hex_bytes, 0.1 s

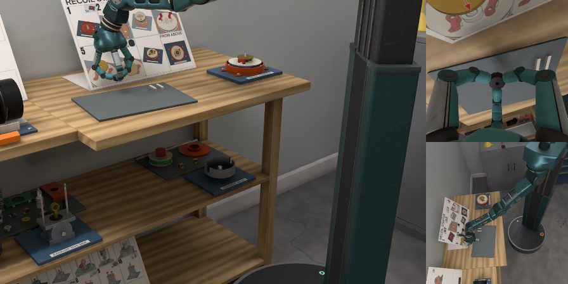R -276 505 1637, 17 99 -3, 97 -17 -15, 23, tips 0 -20 136, 17 10 136, -17 10 136. Base. Camera 555, 1 40 92, 100 -2 0

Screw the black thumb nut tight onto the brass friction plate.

80180D7B9800800800F19800800800800800800800800800800800800
